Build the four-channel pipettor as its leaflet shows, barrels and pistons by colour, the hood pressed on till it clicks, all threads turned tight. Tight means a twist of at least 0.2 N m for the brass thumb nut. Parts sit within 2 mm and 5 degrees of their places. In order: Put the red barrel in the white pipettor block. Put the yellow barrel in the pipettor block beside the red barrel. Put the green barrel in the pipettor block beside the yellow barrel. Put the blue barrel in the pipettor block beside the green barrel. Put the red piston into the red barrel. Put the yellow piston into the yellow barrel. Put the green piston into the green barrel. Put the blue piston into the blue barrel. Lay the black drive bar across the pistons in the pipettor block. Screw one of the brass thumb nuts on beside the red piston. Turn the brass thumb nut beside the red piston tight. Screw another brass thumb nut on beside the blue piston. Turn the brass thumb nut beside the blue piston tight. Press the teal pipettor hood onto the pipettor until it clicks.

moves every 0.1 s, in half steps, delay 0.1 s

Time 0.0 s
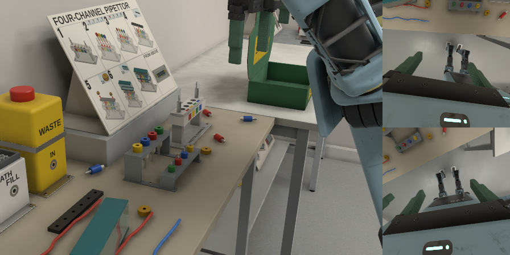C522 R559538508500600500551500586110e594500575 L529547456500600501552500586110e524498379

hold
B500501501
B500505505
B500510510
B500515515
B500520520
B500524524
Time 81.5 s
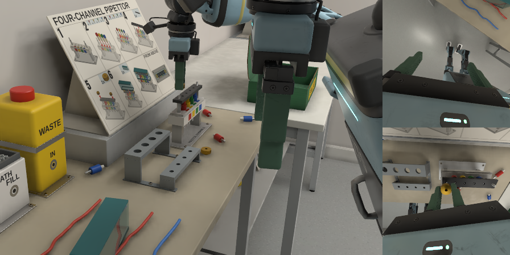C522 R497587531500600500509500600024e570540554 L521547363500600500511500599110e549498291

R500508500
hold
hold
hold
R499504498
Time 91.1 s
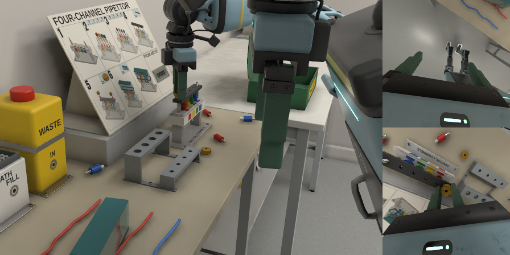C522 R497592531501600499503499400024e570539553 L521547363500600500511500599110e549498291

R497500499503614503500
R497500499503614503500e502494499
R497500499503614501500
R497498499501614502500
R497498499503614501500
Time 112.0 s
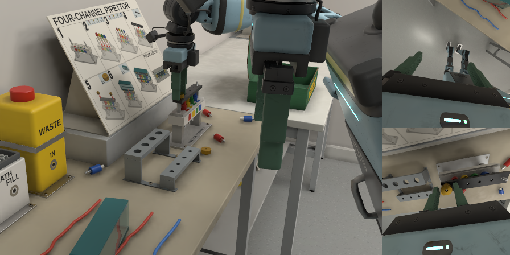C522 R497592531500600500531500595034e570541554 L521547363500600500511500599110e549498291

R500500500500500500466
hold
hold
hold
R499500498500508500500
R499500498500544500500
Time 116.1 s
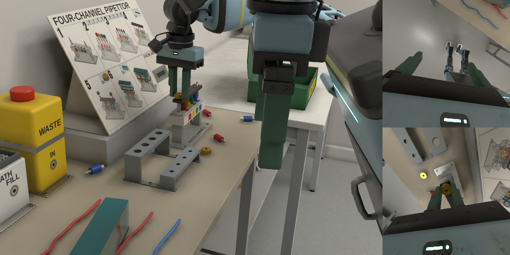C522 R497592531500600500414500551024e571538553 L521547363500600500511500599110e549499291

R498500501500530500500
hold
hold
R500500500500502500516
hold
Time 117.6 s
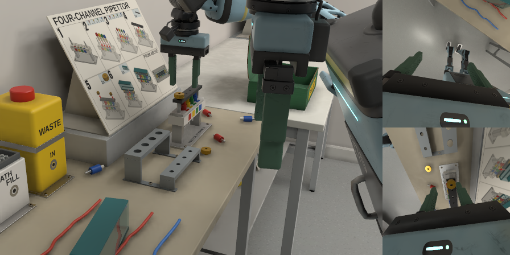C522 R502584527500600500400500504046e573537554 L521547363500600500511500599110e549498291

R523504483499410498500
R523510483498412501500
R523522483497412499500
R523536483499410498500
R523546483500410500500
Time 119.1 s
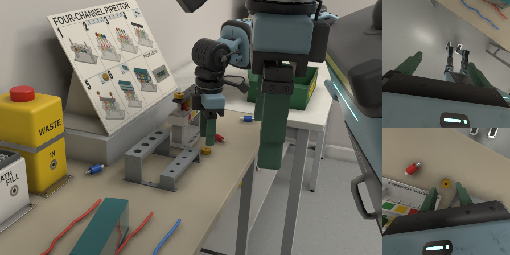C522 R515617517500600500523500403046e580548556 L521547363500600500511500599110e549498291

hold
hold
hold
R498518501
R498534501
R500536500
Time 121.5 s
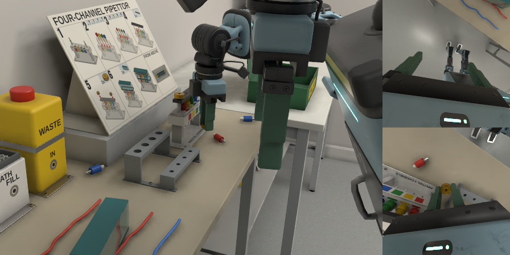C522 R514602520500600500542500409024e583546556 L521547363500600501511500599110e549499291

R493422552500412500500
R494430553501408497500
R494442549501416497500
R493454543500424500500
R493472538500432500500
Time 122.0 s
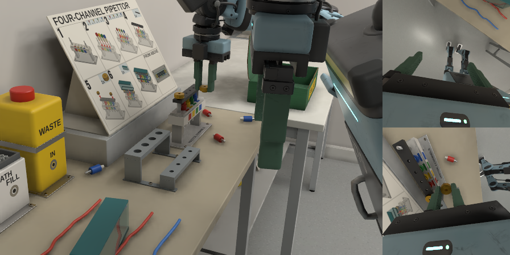C522 R513584535500600500596500470024e585545557 L521547363500600501511500599110e549499291

R494486536500440500500
R495496533500444500500e504496498
R497500532500446500500e504496498
R495500533500442500500e502498499
R495502537500434500500
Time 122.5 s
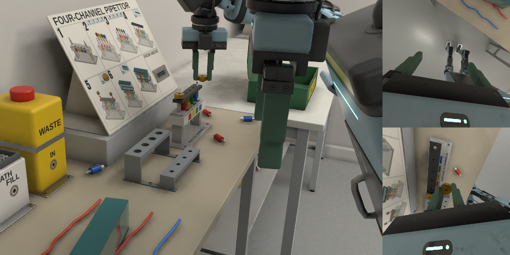C522 R511583543500600500598500518024e586545557 L521547363500600500511500599110e549498291

R494500545500422500500
R495500551501414497500
R494500553502410499500
R492502554500408500500
R494510549500414500500
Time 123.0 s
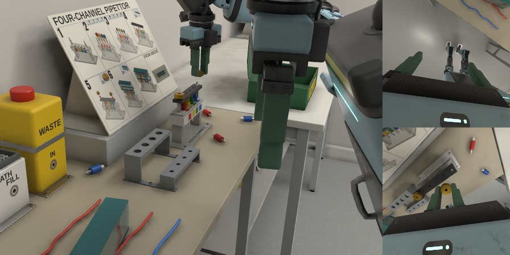C522 R509584558500600500551500586024e585545557 L521547363500600501511500599110e549498291

R494518540500428500500
R496524524500456500500
R498524510500480500500
R501516502
hold
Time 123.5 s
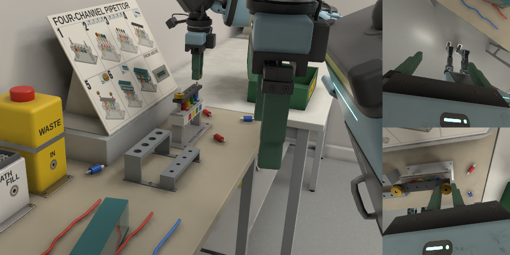C522 R509589562500600500525500597024e585546557 L521547363500600501511500599110e549498291

hold
hold
R500506500
R503514501
R503516501
R500514500500506500500
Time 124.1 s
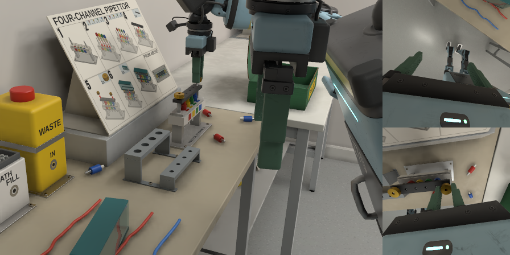C522 R509591562500600500525500597024e585547557 L521547363500600500511500599110e549498291

R500508500500544500500
R500506500502586499500e499496498
R500506500502608499500
R500506500502612499500
R501504502502612499500
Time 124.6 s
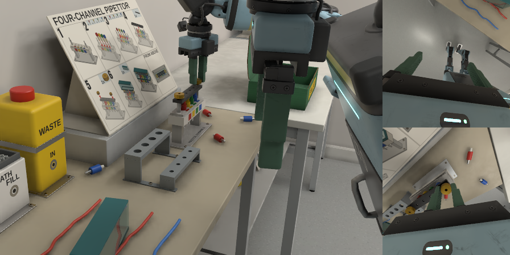C522 R509591562500600500588500548024e585546557 L521547363500600500511500599110e549498291

R501504502502610499500
R501504502503612501500
R501504502503614501500e502496499 Le500502500
R503504501502612499500
R503504501500612500500
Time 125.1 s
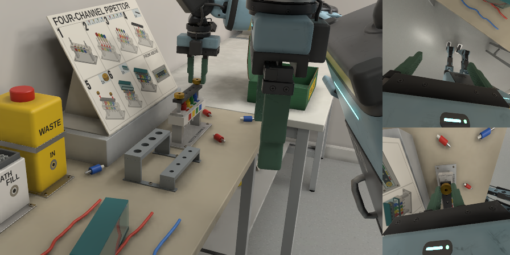C522 R509591562500600500591500459024e585546557 L521547363500600501511500599110e549498290

R503504501502612499500
R503504501502612499500
R503504501503612501500
R503504501503612501500
R504504500502612499500e503496501 Le500502500
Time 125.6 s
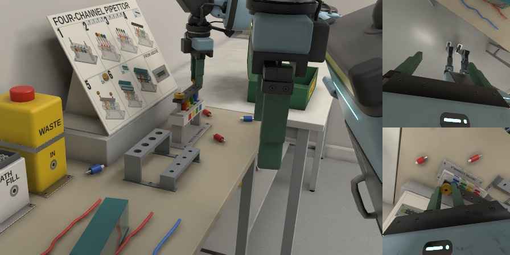C522 R509591562500600500513500401024e585547557 L521547363500600501511500599110e549498290

R504504500502612499500
R504504500502612499500
R504504498502612499500
R504504498502612499500
R504504498502612499500
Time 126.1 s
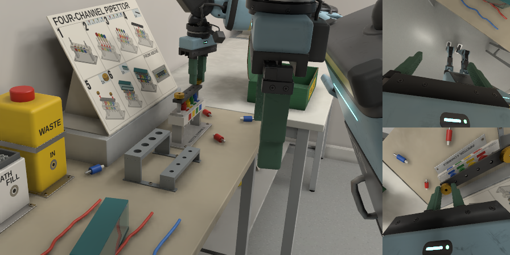C522 R509592562499600500422499438024e585546557 L521547363500600500511500599110e549498291

R504504498502612499500
R504504498500612500500e499498498
R504504498500614500500
R502504499500612500500
R501504497500612500500
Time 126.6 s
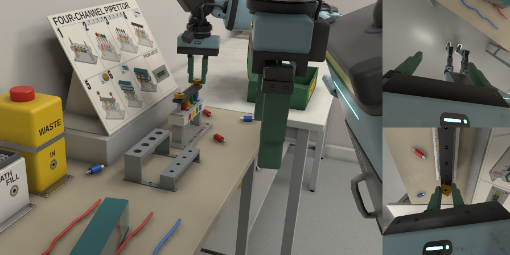C522 R509592562500600500406500535024e585546557 L521547363500600500511500599110e549498290

R501504497500612500500
R501504497500612500500
R502504499502606499500e502494499 Le500502500
R502504499502566499500
R500502500500524500500
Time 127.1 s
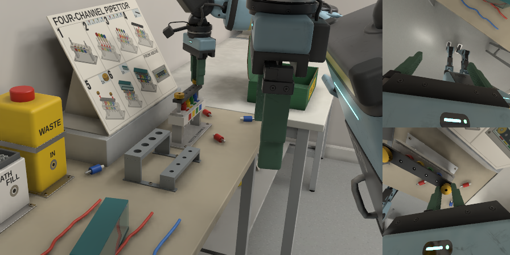C522 R509592562500600500469500595024e585546557 L521547363500600501511500599110e549498290

hold
hold
R500504500500500500510
hold
hold
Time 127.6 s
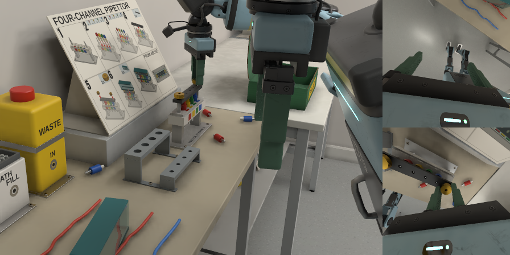C522 R509592562500600500469500595034e585546557 L521547363500600501511500599110e549498290

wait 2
R499498498
R499498498500476500500
R498500501500432500500
R500502500500400500500
R500500500500388500500
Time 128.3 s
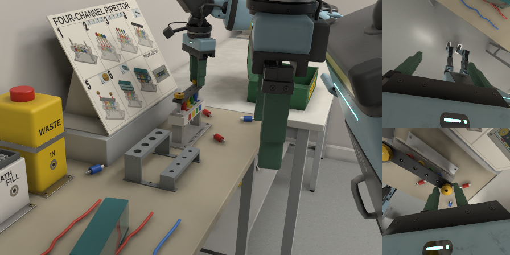C522 R509592562500600500441500580034e585546557 L521547363500600500511500599110e549498290

R500500500499386498500
R500500500499388498500
R500500500497386499500
R500500500497388499500
R500500500500388500500e502494499 Le501500502
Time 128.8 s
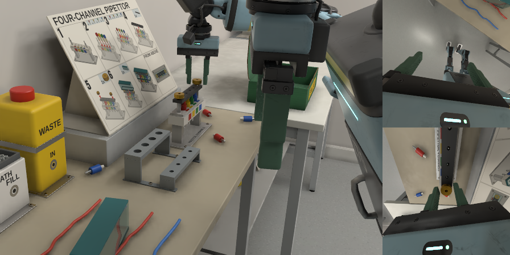C522 R509592562500600500401500489034e585547557 L521547363500600500511500599110e549498290

R500500500500388500500
R500498500498388501500
R500500500497388499500
R500500500499386498500
R500500500500386500500
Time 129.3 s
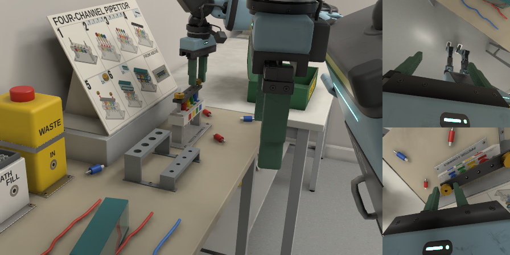C522 R509592562500600500469500405034e585546557 L521547363500600500511500599110e549498291

R500500500500388500500
R500500500499388498500
R500502500499386498500e499496498
R500500500497386499500
R500500500497388499500
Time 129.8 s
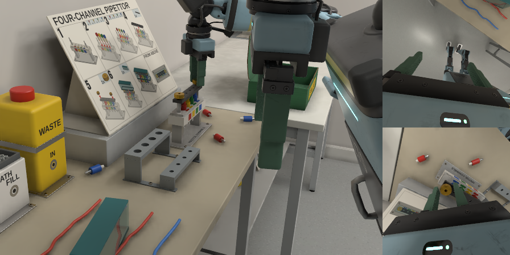C522 R509592562500600500558500419034e585546557 L521547363500600500511500599110e549498291

R500502500497388499500
R500500500500388500500
R500500500500386500500
R501500502499386498500
R500500500497388499500e500494500 Le500502500
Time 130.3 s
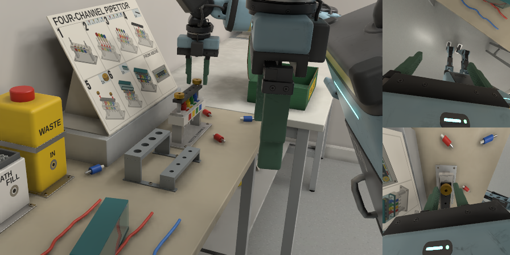C522 R509592562500600500600500509034e585547557 L521547363500600500511500599110e549498291

R500500500497386499500
R500498500500388500500
R500500500500412500500
R500500500500456500500
hold
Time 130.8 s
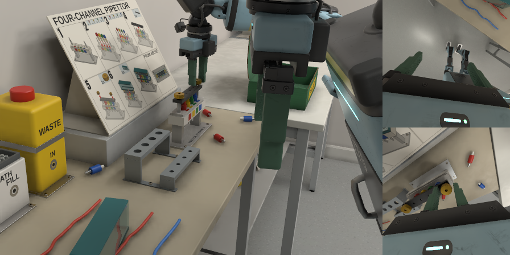C522 R509592562500600500553500585034e585546557 L521547363500600501511500599110e549498291

hold
R500500500499502498466
hold
R500500500500500500500
hold
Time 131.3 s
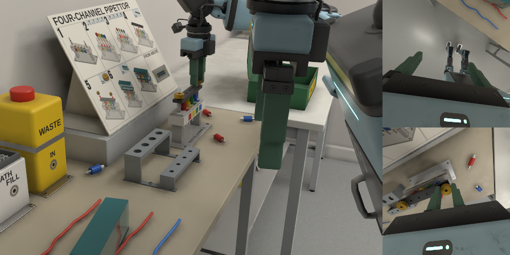C522 R509592562500600500553500585024e585546557 L521547363500600500511500599110e549498291

R500500500500508500500
R500500500500546500500
R500500500501588502500
R500500500503608501500
R500500500503612501500
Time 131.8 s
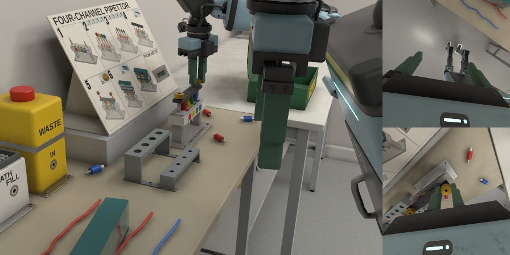C522 R509592562500600500583500555024e585547557 L521547363500600500511500599110e549498291

R500500500503614501500e502494499 Le500502500
R500500500503612501500
R500500500501612502500
R500500500501614502500
R500500500501614502500
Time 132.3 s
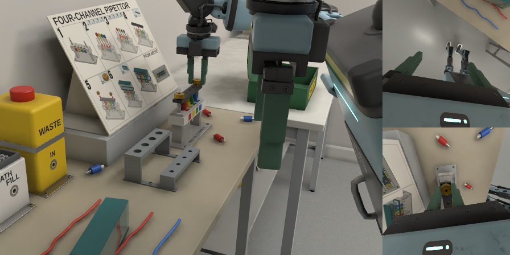C522 R509592562500600500590500456024e585546557 L521547363500600500511500599110e549498291

R500500500503612501500
R500500500503612501500
R500500500503612501500
R500500500503614501500e501496497
R502500499503614501500
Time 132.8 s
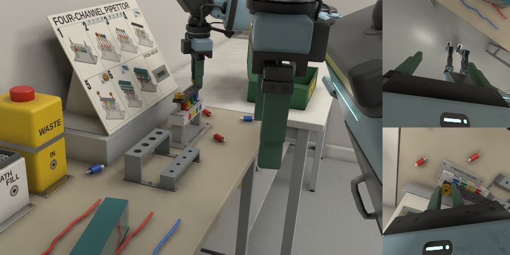C522 R509592562500600499507499400024e585546557 L521547363500600500511500599110e549498291

R502500499503614501500
R502500499503614501500
R502500499502612499500
R502500499502612499500
R502500499502614499500e500494500 Le500502500
